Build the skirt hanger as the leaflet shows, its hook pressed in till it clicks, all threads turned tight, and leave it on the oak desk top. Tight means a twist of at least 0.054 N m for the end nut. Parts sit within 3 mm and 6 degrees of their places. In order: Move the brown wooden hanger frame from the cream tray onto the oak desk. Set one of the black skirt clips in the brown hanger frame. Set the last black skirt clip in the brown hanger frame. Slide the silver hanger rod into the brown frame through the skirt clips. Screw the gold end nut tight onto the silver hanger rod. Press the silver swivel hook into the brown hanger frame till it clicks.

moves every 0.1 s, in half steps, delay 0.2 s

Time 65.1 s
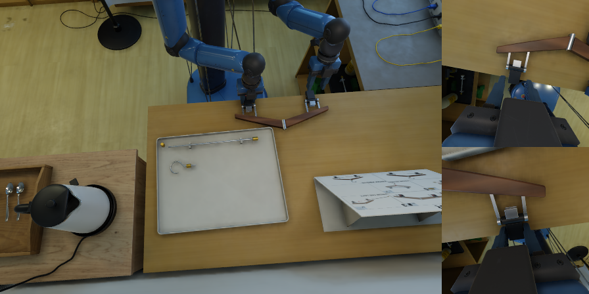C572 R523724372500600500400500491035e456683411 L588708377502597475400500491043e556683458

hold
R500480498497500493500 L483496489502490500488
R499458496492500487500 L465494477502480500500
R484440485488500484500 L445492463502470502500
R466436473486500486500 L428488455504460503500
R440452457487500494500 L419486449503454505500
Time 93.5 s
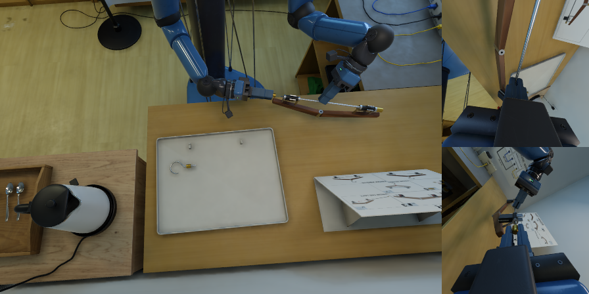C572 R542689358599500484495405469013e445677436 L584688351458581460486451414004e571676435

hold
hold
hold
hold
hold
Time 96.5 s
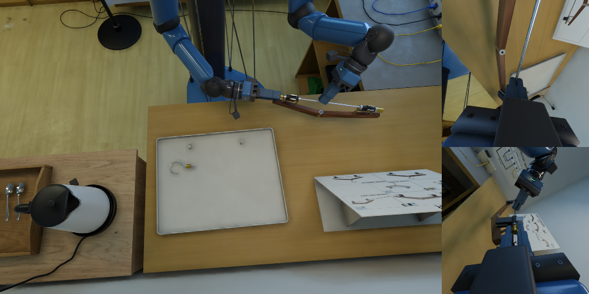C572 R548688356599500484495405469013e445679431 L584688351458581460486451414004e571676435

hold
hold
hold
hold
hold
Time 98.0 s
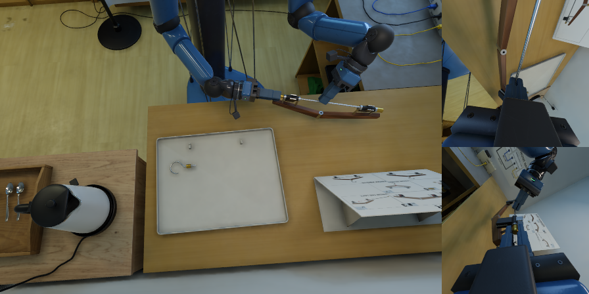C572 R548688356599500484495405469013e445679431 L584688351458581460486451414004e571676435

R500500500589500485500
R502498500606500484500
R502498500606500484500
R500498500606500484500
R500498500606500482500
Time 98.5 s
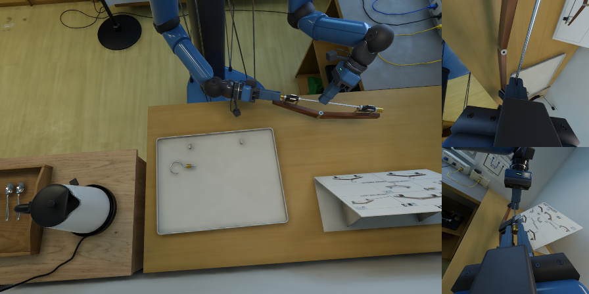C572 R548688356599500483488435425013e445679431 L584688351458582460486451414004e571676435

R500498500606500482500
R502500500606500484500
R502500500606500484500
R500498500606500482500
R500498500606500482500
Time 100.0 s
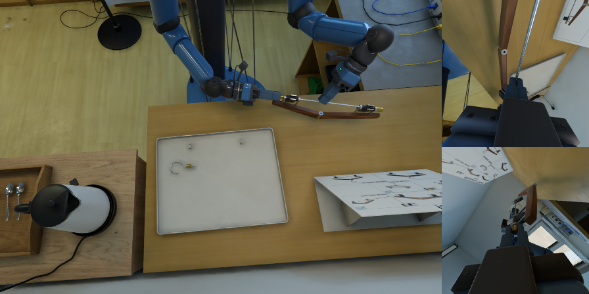C572 R548688356599500484511572569013e445679431 L584688351458581460486451414004e571676435

R502500500606500484500
R502500500606500482500
R500498500606500482500
R500498502606500484500
R502498502606500484500
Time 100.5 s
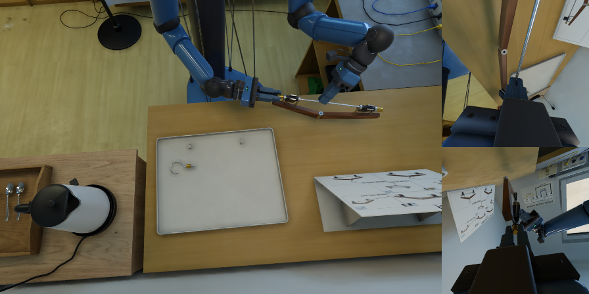C572 R548688356599500484516478596013e445679431 L584689351458581460486451414004e571676435

R502500500606500482500
R500500500597500484510 L500498500
R500498500560498491508
R500498500521500495500
R500500500504500499500
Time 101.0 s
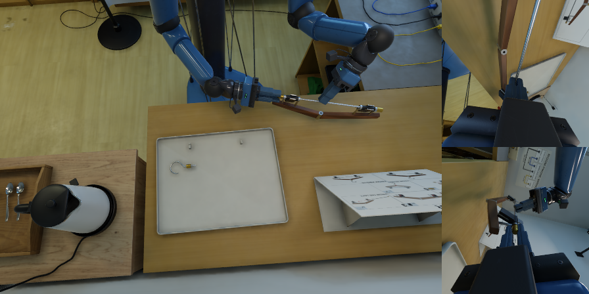C572 R548688356599500483506406534013e445679431 L584688351457581460486451414004e571676435

hold
hold
R500498502492500501500
R500498502454500507500
R500498500413500513500
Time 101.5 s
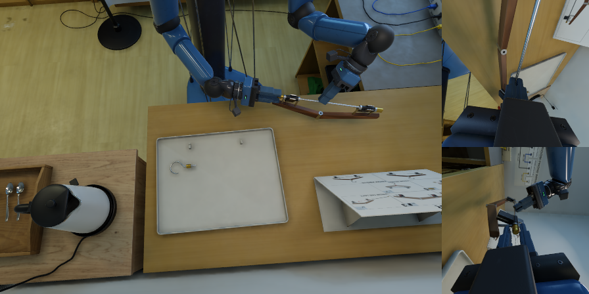C572 R548688356599500484504403524021e445679431 L584689351457581460486451414004e571676435

R500500500396500517500
R500500500392500516500
R500500502392500516500
R500500500392500516500
R500498500392500516500
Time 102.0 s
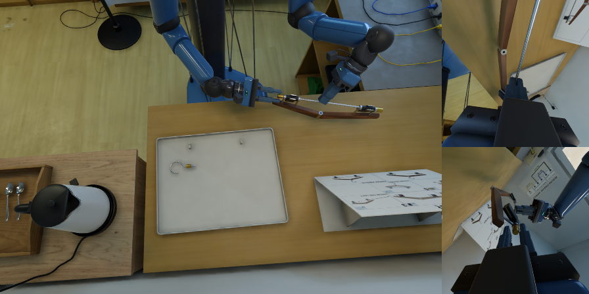C572 R549688356599500484514447583021e445679431 L584688351457581460486451414004e571676435

R500498500392500516500
R500498502392500518500
R498500502394500518500
R498500500394500516500
R500500500392500516500
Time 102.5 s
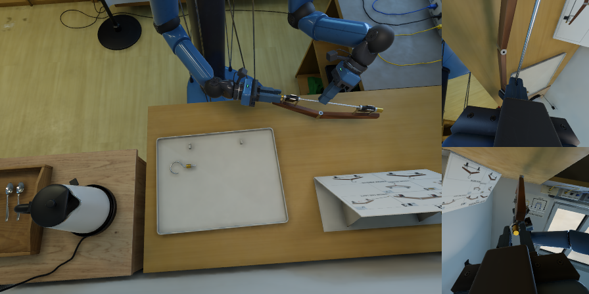C572 R549688356599500484515546588021e445679431 L584688351457581460486451414004e571676435

R500500500392500516500
R500498502392500516500
R500498502392500518500
R500500500392500518500
R500500500392500516500
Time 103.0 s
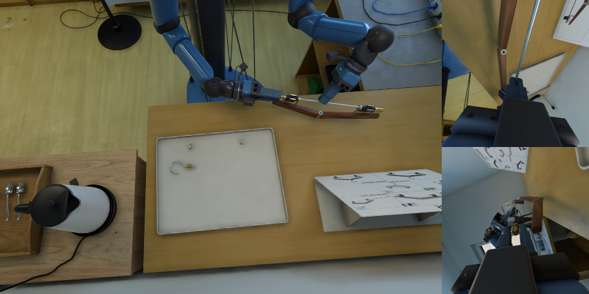C572 R549688356599500484502600507021e445679431 L584688351457581460486451414004e571676435

R500500500394500516500
R500500500392500516500
R498498500392500516500
R498498502392500518500
R500498502400500517500
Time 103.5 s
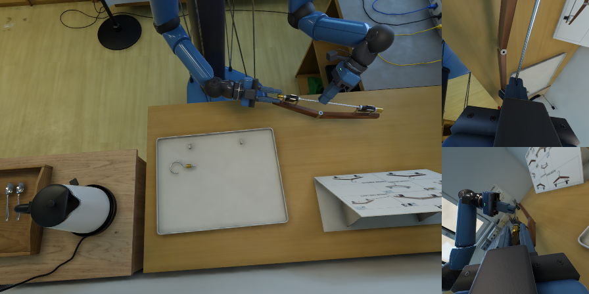C572 R549688356599500484487557419021e445679431 L584688351457581460486451414004e571676435

R500500502438500509500
R500500500
hold
R500498500500500500479
hold
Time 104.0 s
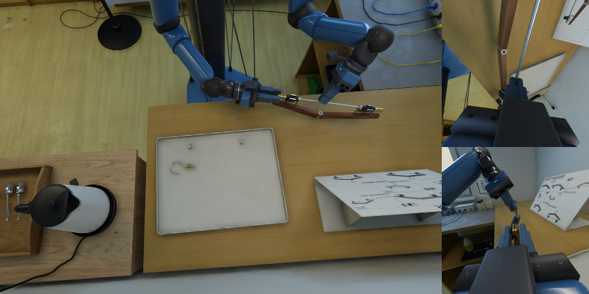C572 R549688356599500484484491402021e445679431 L584688351457581460486451414004e571676435

hold
hold
hold
hold
hold
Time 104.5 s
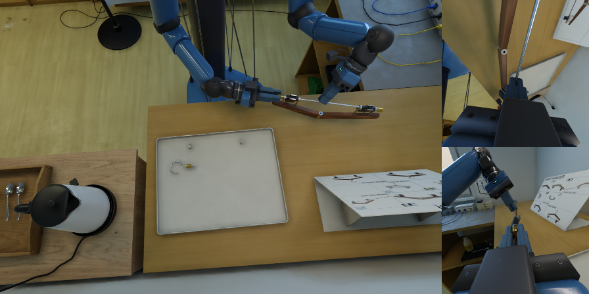C572 R549688356599500484484491402013e445679431 L584688351457581460486451414004e571676435

hold
hold
hold
hold
R500500500546500493500
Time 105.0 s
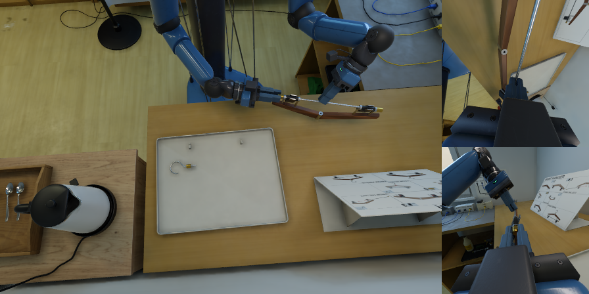C572 R549688356599500484484491402013e445679431 L584688351457581460486451414004e571676435

R500500500591500485500
R500500502606500484500
R500500502606500484500
R500498502606500484500
R500498500608500482500
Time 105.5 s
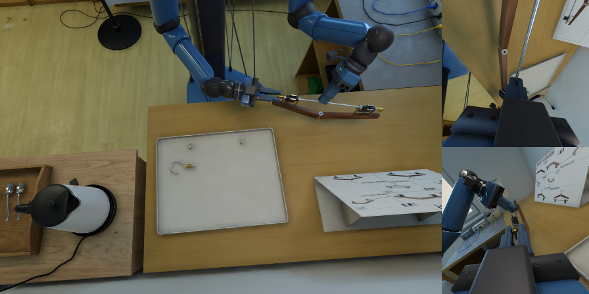C572 R549688356599500483485544412013e445679431 L584689351457581460486451414004e571676435

R500498500608498482500
R500500500608498482500
R498498500606500482500
R498498502606500482500
R500498502608500482500
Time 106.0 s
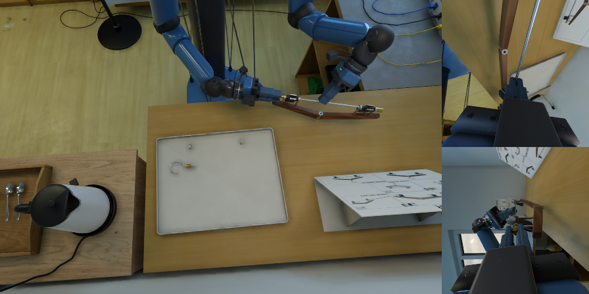C572 R549688356599500484498600492013e445679431 L584688351457581460486451414004e571676435

R500498500608500482500
R500498500606500482500
R500498500606500482500 L500498500
R498498500608500482500
R498498500608500484500
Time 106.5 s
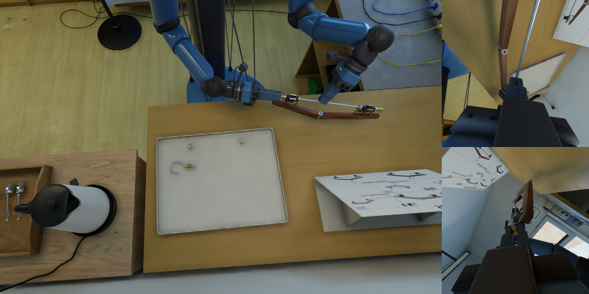C572 R549688356599500484512566574013e445679431 L584688351457581460486451414004e571676435

R500500502606500484500
R500500502608500482500
R500500502608500482500
R498498500608500484500
R498498500608500484500
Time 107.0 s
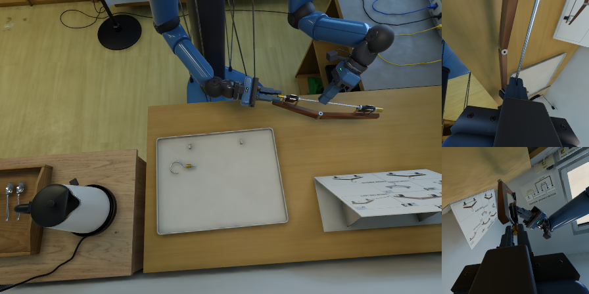C572 R549688356599500483515460590013e445679431 L584688351457581460486451414004e571676435

R500498500600500483510
R500500502560500489508
R498498502521500495500
hold
hold
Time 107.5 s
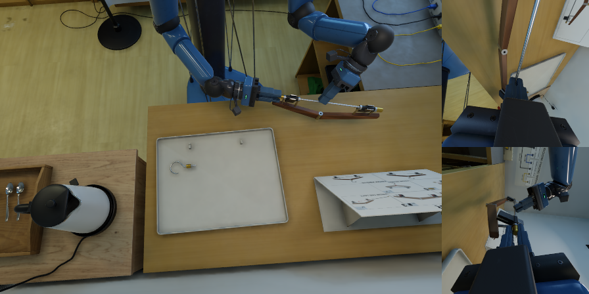C572 R549688356599500483505404526013e445679431 L584688351457581460486451414004e571676435

R500500500
R500500500492498501500
R500500500454500507500
R500500500415500513500
R500498502396500517500
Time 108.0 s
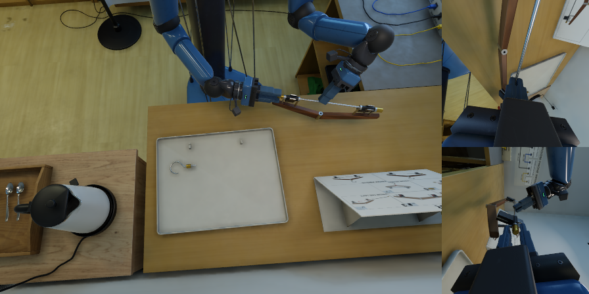C572 R549688356599500483504403526021e445679431 L584688351457581460486451414004e571676435

R500498500392500516500
R500500502392500516500
R500500500392500516500
R500500500392500518500
R500498500392500518500
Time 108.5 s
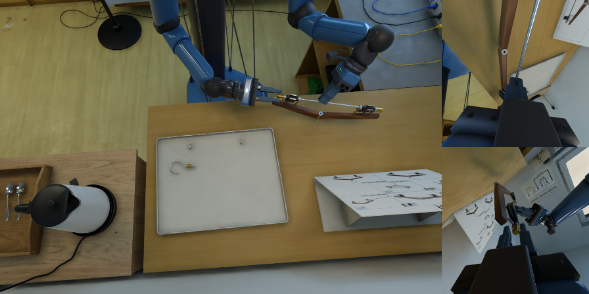C572 R549688356599500484514456588021e445679431 L584688351457581460486451414004e571676435

R500498502392500516500
R500500502394500516500
R498500500394500516500
R498498500392500516500
R500500500392500516500
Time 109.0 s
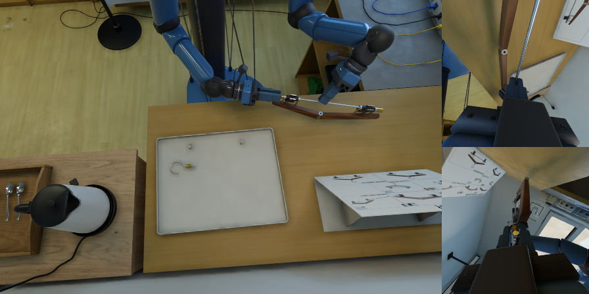C572 R549688356599500484513563577021e445679431 L584688351457581460486451414004e571676435

R500500502392500516500
R500498502392500518500
R500498500392500518500
R500500500394500516500
R500500500394500516500
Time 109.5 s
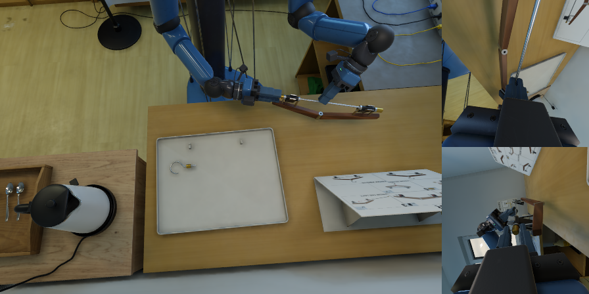C572 R548688356599500484500600496021e445679431 L584688351457581460486451414004e571676435

R500500502392500516500
R500498502392500516500
R500500500392500516500
R500500500400500517500
R498500500438502511500
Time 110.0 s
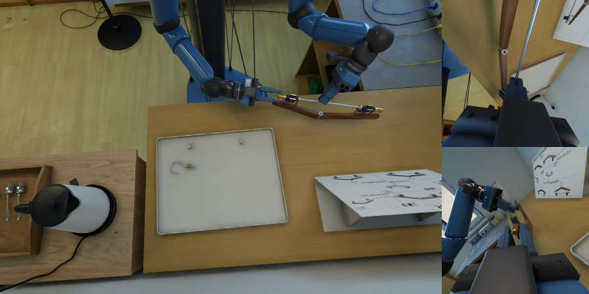C572 R549688356599500484485539409021e445679431 L584688351457581460486451414004e571676435

hold
R500498502498500500500
R500498502500500500479
hold
R500500500
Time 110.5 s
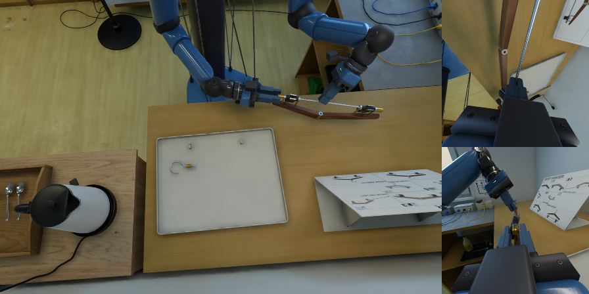C572 R549688356599500483484491402021e445679431 L584688351457581460486451414004e571676435

hold
hold
hold
hold
hold
R500500500546500493508
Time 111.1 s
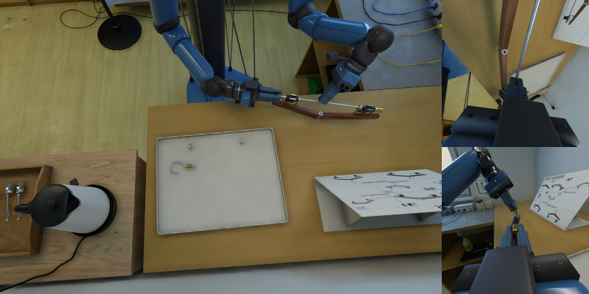C572 R549688356599500483483491402013e445679431 L584688351457581460486451414004e571676435

R500500500591500485500
R498498500606500484500
R498498500606500484500
R500500502606500482500
R500500502608500482500
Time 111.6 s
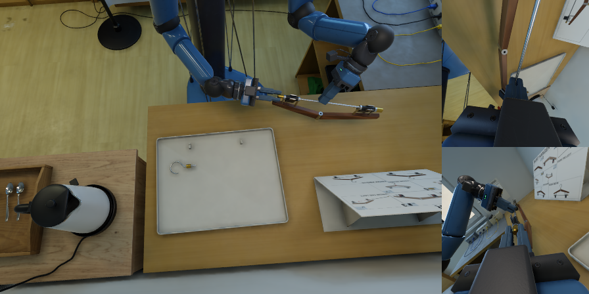C572 R549688356599500483486553417013e445679431 L583688351457581460486451414004e571676435

R500498500608500482500
R500498500608500482500
R500500500606500482500
R498500500606500482500
R498498502606500484500
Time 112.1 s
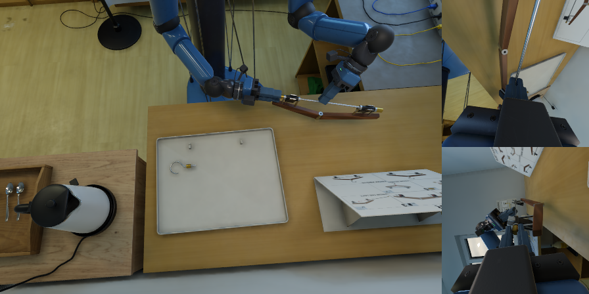C572 R549688356599500483500600503014e445679431 L584688351457581460486451414004e571676435

R500498502608500484500
R500500500608500482500
R500500500608500482500
R498498500608500482500
R498498502606500482500
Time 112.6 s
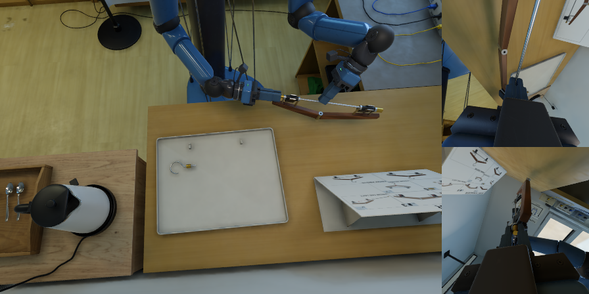C572 R549688356599500483514549586014e445679431 L584688351457581460486451414004e571676435

R500500502606500484500
R500500500608500484500
R498498500608500484500
R498498500606500482500
R500500502606500482500
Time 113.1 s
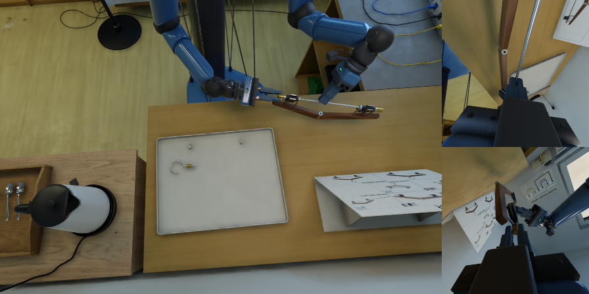C572 R549688356599500483514450585013e445679431 L584688351457581460486451414004e571676435

R500500502599500485510
R498500500562500491507
R498498500523500497500
hold
R500500502492500501500
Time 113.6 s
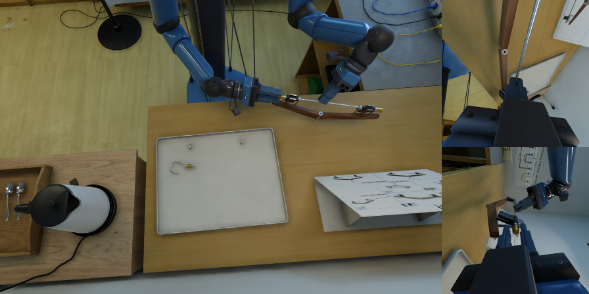C572 R549688356599500483505404527023e445679431 L584688351457581460486451414004e571676435

R500500502454500507500
R500500500413500513500
R500498500394500516500
R500498500394500516500
R500500500394500516500
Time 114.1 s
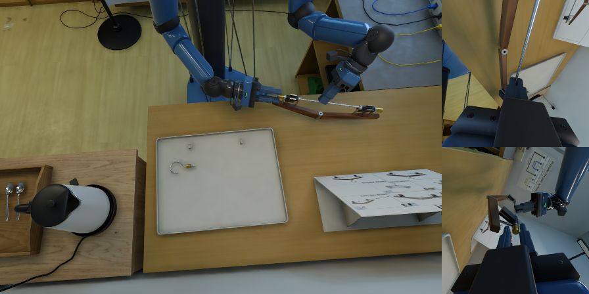C572 R549688356599500483511424564020e445679431 L584688351457581460486451414004e571676435

R500500500392500516500
R500498502392500518500
R500498502392500518500
R498500500392500516500
R498500500394500516500
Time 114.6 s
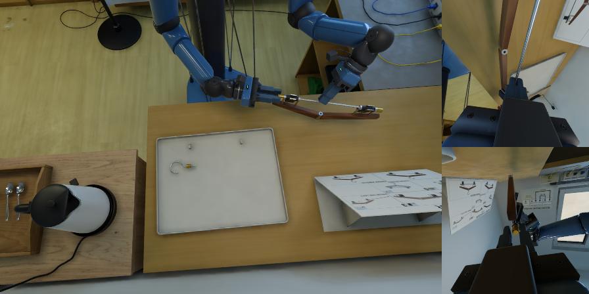C572 R549688356599500483516516597020e445679431 L584688351457581460486451414004e571676435

R500500500392500518500
R500500502392500518500
R500500500394500516500
R500498500394500516500
R500498500392500518500
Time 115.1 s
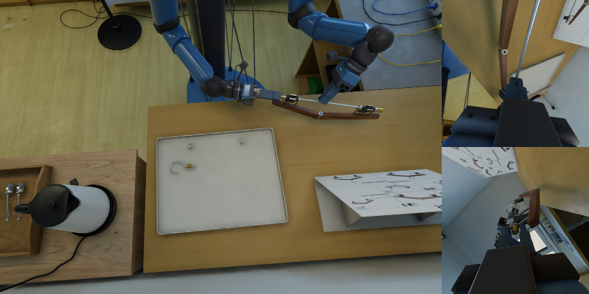C572 R548688356599500483506593536020e445679431 L584688351457581460486451414004e571676435

R500500502392500518500
R500500502392500516500
R500500500392500516500
R500498500392500518500
R498498500392500518500
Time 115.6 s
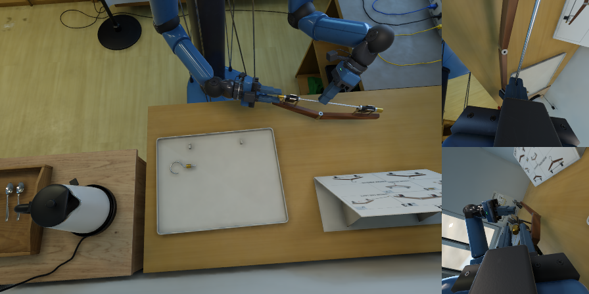C572 R549688356599500483492585448020e445679431 L584688351457581460486451414004e571676435

R498500502394500516500
R500500502403500516500
R500500500438500511500
R500498500
hold
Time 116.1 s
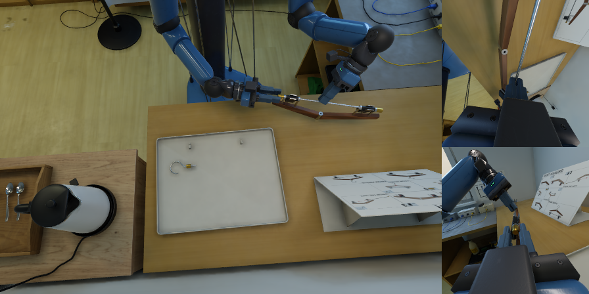C572 R549688356599500484484495401020e445679431 L584688351457581460486451414004e571676435

R500500502500500500497
R500500500500500500496
hold
hold
R500500502500500500497
